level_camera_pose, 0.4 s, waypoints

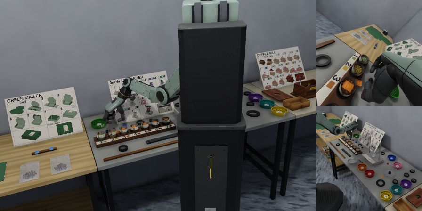R -326 873 1643, -1 100 -4, -94 -3 -35, 19, tips 22 29 128, 23 83 130, 8 52 89, -14 48 80. Base. Camera 957, -3 42 91, 100 6 0
R419718661499600496406497465019t500500500i500500500m500500500r500500500 B500500500

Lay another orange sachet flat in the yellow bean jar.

R420734659498600497407497464020t500499500m500500499
